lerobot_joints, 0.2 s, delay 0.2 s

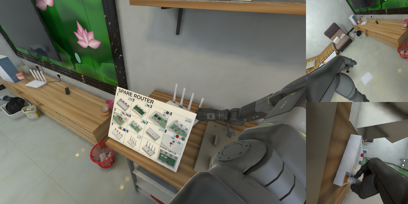R joints 31 99 -95 85 -124 -46 140, 303 -627 62, 73 -40 -56, 48 88 0, 5, tips 15 31 124, 16 58 125, 7 44 66, -10 40 59, -21 40 53. L joints 55 111 -19 125 101 -81 36, 295 417 426, 0 0 -100, -98 -17 0, 96, tips 15 12 123, 21 -106 124, 4 -106 125, -13 -107 122, -28 -104 102. Torso joints 319. Base. Head -39 40. Camera 65 -55 639, 58 -48 -66, -63 -77 1
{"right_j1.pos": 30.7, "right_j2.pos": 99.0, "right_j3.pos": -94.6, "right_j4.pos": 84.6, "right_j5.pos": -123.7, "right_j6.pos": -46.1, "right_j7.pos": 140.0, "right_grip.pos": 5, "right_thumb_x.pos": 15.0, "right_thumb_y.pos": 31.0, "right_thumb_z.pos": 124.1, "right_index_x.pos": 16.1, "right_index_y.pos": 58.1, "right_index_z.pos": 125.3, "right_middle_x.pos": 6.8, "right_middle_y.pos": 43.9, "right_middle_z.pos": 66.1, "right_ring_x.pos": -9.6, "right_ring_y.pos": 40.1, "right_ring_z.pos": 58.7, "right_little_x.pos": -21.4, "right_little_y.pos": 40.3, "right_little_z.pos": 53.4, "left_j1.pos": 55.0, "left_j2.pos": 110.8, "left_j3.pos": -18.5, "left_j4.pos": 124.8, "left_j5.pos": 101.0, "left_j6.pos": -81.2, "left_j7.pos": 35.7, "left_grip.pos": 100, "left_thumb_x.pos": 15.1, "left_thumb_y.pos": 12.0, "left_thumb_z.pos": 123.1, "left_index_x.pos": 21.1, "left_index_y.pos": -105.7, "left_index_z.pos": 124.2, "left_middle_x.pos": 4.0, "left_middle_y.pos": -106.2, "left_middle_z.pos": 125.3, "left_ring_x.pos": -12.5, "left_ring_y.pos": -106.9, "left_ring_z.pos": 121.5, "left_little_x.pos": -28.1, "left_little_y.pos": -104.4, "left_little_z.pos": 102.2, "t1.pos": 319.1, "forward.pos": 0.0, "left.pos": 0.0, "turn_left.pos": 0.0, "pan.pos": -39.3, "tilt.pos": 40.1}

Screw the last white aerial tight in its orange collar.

{"right_j1.pos": 35.5, "right_j2.pos": 100.7, "right_j3.pos": -97.8, "right_j4.pos": 96.4, "right_j5.pos": -93.0, "right_j6.pos": -37.0, "right_j7.pos": 117.1, "right_grip.pos": 0, "right_thumb_x.pos": 19.3, "right_thumb_y.pos": 61.5, "right_thumb_z.pos": 111.2, "right_index_x.pos": 21.1, "right_index_y.pos": 29.4, "right_index_z.pos": 110.7, "right_middle_x.pos": 6.8, "right_middle_y.pos": 45.0, "right_middle_z.pos": 62.4, "right_ring_x.pos": -10.6, "right_ring_y.pos": 41.8, "right_ring_z.pos": 56.3, "right_little_x.pos": -21.4, "right_little_y.pos": 41.3, "right_little_z.pos": 51.4, "left_j1.pos": 55.0, "left_j2.pos": 110.8, "left_j3.pos": -18.5, "left_j4.pos": 124.8, "left_j5.pos": 101.0, "left_j6.pos": -81.3, "left_j7.pos": 35.8, "left_grip.pos": 100, "left_thumb_x.pos": 15.1, "left_thumb_y.pos": 12.0, "left_thumb_z.pos": 123.1, "left_index_x.pos": 21.1, "left_index_y.pos": -105.7, "left_index_z.pos": 124.2, "left_middle_x.pos": 4.0, "left_middle_y.pos": -106.2, "left_middle_z.pos": 125.3, "left_ring_x.pos": -12.5, "left_ring_y.pos": -106.9, "left_ring_z.pos": 121.5, "left_little_x.pos": -28.1, "left_little_y.pos": -104.4, "left_little_z.pos": 102.2, "t1.pos": 319.1, "forward.pos": -0.1, "left.pos": -0.1, "turn_left.pos": 0.0, "pan.pos": -39.3, "tilt.pos": 40.1}
